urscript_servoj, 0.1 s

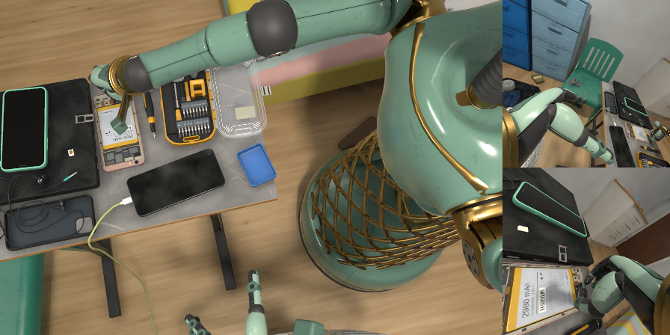R joints 112 -12 -20 61 -14 -30 66, 549 -240 20, 0 0 -100, 68 -73 0, 2, tips 14 28 90, 15 49 92, 5 37 63. L joints 170 22 -14 120 -109 30 150, 425 166 212, 19 -87 -45, -88 -35 32, 81, tips 13 10 103, 18 -89 104, 3 -89 105. Torso joints 419. Camera 398 200 853, -7 -29 -95, -97 22 0
servoj([1.9553, -0.2125, -0.3504, 1.0727, -0.2372, -0.5198, 1.1501]) # right
rq_move(247) # right
set_thumb([0.014, 0.028, 0.090]) # right
set_index([0.015, 0.049, 0.092]) # right
set_middle([0.005, 0.037, 0.063]) # right
servoj([2.9725, 0.3774, -0.2506, 2.0908, -1.9085, 0.5288, 2.6179]) # left
rq_move(0) # left
set_thumb([0.013, 0.010, 0.103]) # left
set_index([0.018, -0.089, 0.104]) # left
set_middle([0.003, -0.089, 0.105]) # left
set_torso([0.419])

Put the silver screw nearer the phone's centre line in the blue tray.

servoj([1.9440, -0.2101, -0.3522, 1.0671, -0.2370, -0.5166, 1.1523]) # right
rq_move(253) # right
set_thumb([0.014, 0.029, 0.090]) # right
set_index([0.015, 0.049, 0.091]) # right
set_middle([0.005, 0.037, 0.062]) # right
